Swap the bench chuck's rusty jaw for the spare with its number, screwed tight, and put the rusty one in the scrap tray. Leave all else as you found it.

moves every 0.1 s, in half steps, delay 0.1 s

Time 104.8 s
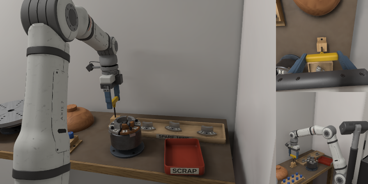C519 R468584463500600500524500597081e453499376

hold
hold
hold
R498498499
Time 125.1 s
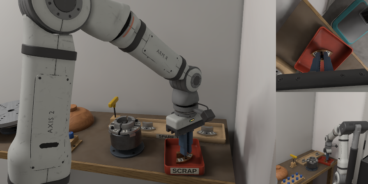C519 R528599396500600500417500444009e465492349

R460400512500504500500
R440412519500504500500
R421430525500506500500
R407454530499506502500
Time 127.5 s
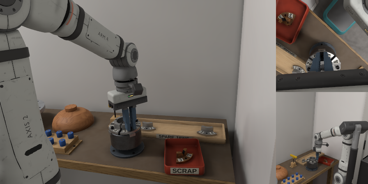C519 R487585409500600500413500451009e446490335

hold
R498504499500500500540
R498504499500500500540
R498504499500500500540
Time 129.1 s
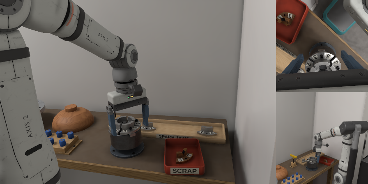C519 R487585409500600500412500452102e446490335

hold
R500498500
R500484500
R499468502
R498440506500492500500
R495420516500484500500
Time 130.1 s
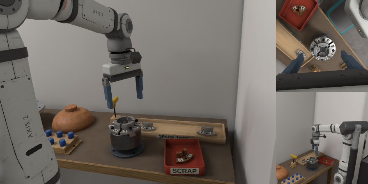C519 R484563418500600500422500437102e446490334

R466466594502464501500
R465480599500464500500
R465496602500462500500
R465510602500462503500
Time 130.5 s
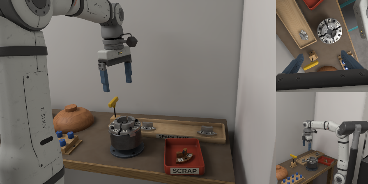C519 R476557440500600499444500417102e451491352

R467528596500464503500
R469546590502466501500
R472566577502470501500
R478580559502472501500
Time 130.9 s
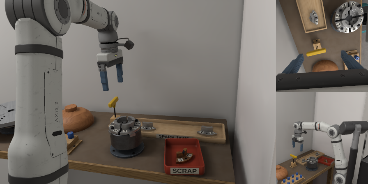C519 R470563457499600499464499407102e452495365

R488588536502478501500
R495586516502486501500
R498568503
R498544499
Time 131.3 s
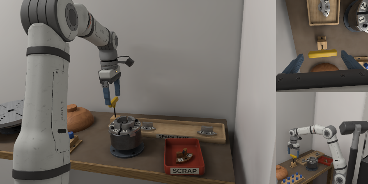C519 R468581463499600499477499403102e453498376

R501520498
hold
R500500500
hold
hold
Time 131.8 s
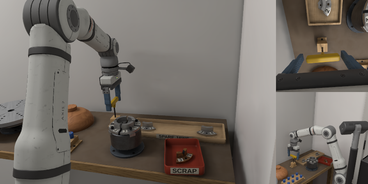C519 R468585463499600500476499403102e453499377

hold
R501498498500500500460
R500498500500498500460
R500500500500500500460
R500500500500500500460
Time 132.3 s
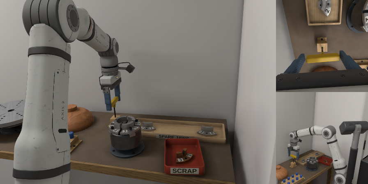C519 R468585463499600500477499403086e453499377

R500500500500500500460
R500500500500500500490
R500492500501500498490
R500480500501500498490
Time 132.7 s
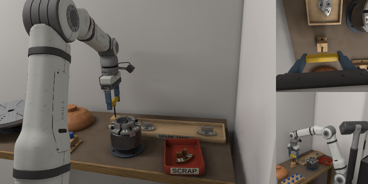C519 R468585463499600500477499403082e453499377

R500456500
R500434500
R498430499
R498444499500500497500
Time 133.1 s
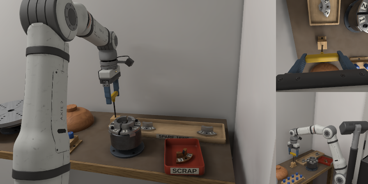C519 R468577463499600500477500403082e453498375

R500466500
hold
hold
R500500500
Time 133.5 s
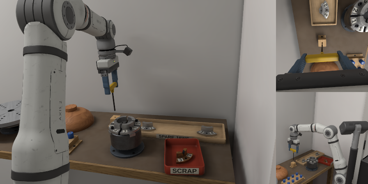C519 R468569463500600500477500403082e452497373

hold
R500492500500492500500
R501482496500476500500
R505468486502450501500
R509458472499422502500
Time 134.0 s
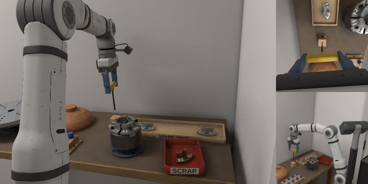C519 R467567463501600500484500401082e452497373

R515458461499402502500
R517466455499394502500
R518476451500392500500
R518482451500390500500
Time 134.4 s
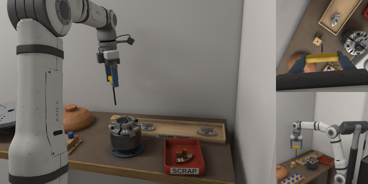C519 R470560456500600500546500411082e452495366

R516486452500390500500
R518490453499390502500
R517492455497390500500
R517492455498390499500
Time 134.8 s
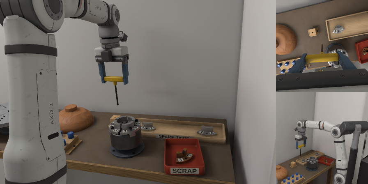C519 R474557445499600500598501480082e451492355

R517494455500390500500
R515496454499390502500
R517496455499390502500
R517496455500388500500
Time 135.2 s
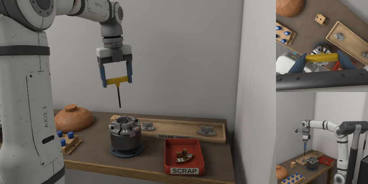C519 R477556437500600500589500546082e451491349

R516498452500388500500
R516500452500390500500
R518500451500390500500
R520500447500390500500
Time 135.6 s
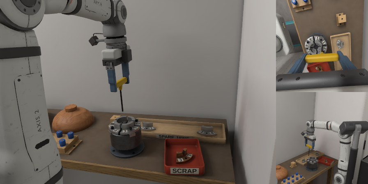C519 R481556426500600500520500598082e448490339

R521500443499392502500
R522502441499394502500
R520502447500408500500
R514502458500432500500
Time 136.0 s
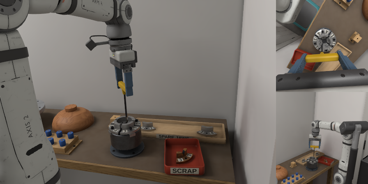C519 R485556414499600500446500584082e444490331

R508502473498460499500
hold
R502500497500496500500
hold
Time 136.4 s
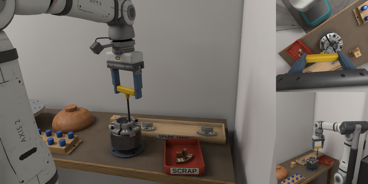C519 R487556409500600500427500569082e443490329

hold
hold
R499508502
R499516502
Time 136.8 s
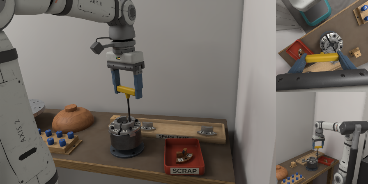C519 R487557409500600500427500569082e443490329

R500520500
R500520500
R500516500
R500510500
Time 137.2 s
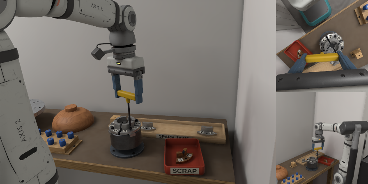C519 R487561410500600500427500569082e443490330

R500506500
R500504500500502500500
R500502500500516500500
R501500498500530500500
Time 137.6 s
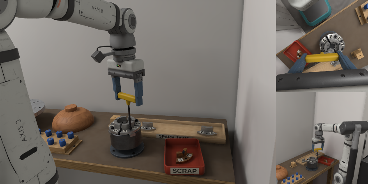C519 R487562410500600500428500570082e444490330

R500500497500538500500
R500500497500540500500
R500500497498540499500
R498500499498540499500
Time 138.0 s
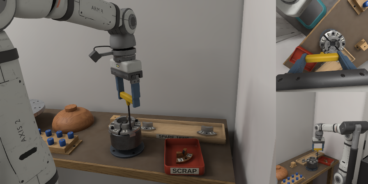C519 R487562409500600500450500586082e443490329

R500500497498540499500
R500500497500540500500
R500500497499540502500
R500500497499540502500
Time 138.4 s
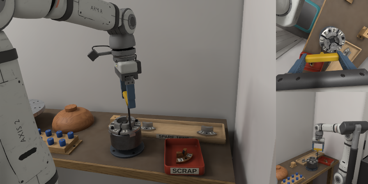C519 R487562409500600501477499597082e443490329

R497500498497540500500
R497500498498538499500
R497500498497538500500
R498500496499540502500
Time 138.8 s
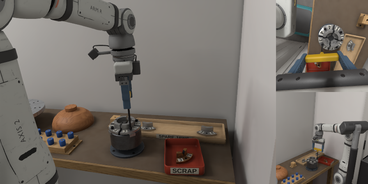C519 R487562409501600500508499600082e443490329

R498500496499540502500
R497502498499536502500
R497502498498524503500
hold
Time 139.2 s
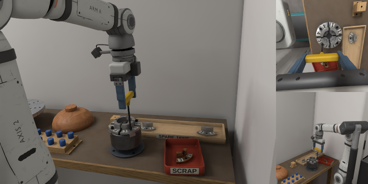C519 R487562409501600501533499595082e443490328

hold
R498502499499522502500
R499502502499548502500
R499502502499580502500
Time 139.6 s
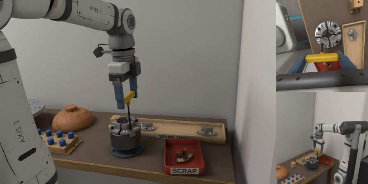C519 R487562409501600501548499588082e443490329

R497502500499602502500
R497502500500614500500
R496502502500616500500
R496502502500618500500
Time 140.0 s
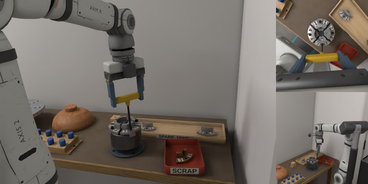C519 R486562409501600500592499539082e443490329

R496502502500618500500
R498502503502616501500
R498502503502616501500
R498502503502618501500
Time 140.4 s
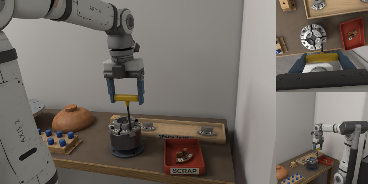C519 R486562409501600500591499458082e443490329

R499502504500618500500
R499502504502616501500
R499502504502616501500
R499502504501618498500
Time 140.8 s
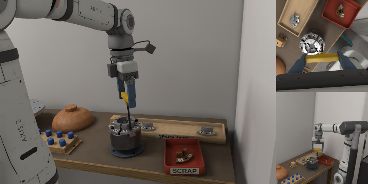C519 R486562410500600500519500402082e443490329

R501502506501618498500
R502502504503616500500
R503502502503616500500
R503502502503618500500
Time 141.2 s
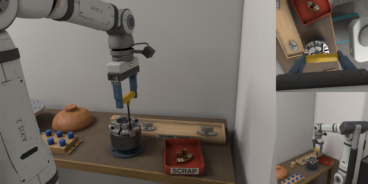C519 R486562410500600499448500414082e444490330

R503502502501618498500
R503502502501616498500
R503502500501612498500
R503502500501594498500
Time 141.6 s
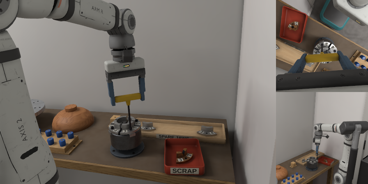C519 R487562410500600499402500481082e444490330

R503500500501568498500
R502494501
R502488501500498500500
R502488501500468500500
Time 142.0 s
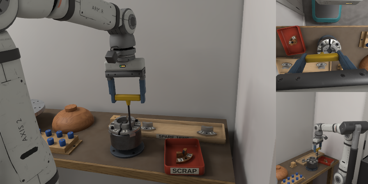C519 R487561410500600499402500518082e444490330

R499494502502444501500
R497498500502416501500
R497500500500394500500
R497500500500382500500
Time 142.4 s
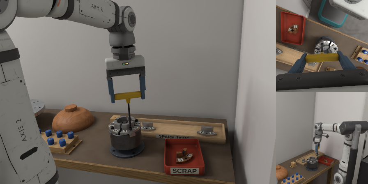C519 R487561410500600500404500473082e444490330

R497500500499378502500
R497500500499378502500
R497500500499378502500
R497500498500378503500
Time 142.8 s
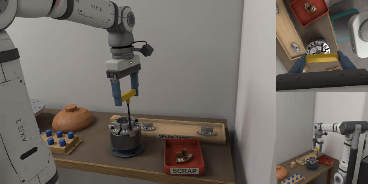C519 R486561410500600500458500409082e444490330

R498500496502378501500
R498500496502378501500
R500500497500378500500
R501500498499378502500
